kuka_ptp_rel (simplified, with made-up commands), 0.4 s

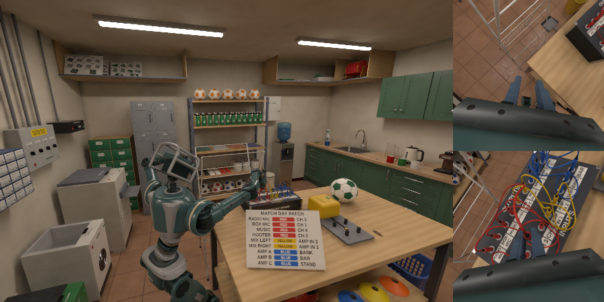R joints 102 19 -103 48 -91 57 -152, 742 -173 207, 60 6 -80, 8 -100 -1, 12. L joints 146 62 -109 124 -74 88 -121, 391 242 315, 43 -1 -90, -1 -100 1, 30. Torso joints 386. Base. Camera -536 -870 862, 75 62 -23, 64 -77 -1

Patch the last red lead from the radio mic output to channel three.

R: PTP_REL {A1 -1.97, A2 0.31, A3 -0.73, A4 0.68, A5 -1.21, A6 -2.15, A7 1.21}
R: GRIP(0.0)
